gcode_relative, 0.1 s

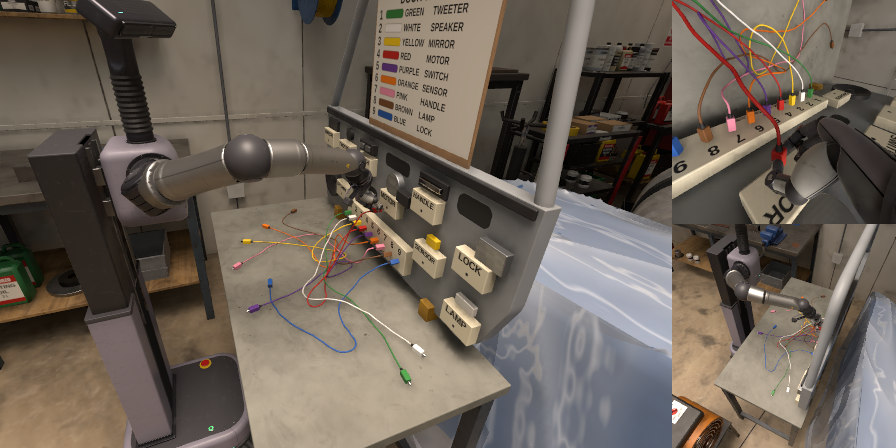R 642 -198 232, 69 -29 -67, -3 91 -42, 4, tips 15 27 91, 15 49 92, 6 37 53, -9 36 47. Base. Camera 177 -981 673, 34 81 -48, 93 -37 3

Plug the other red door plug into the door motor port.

G91 G1 X1.2 Y1.2 Z0.6 A-0.3 B0.4 C0.0 S0.0
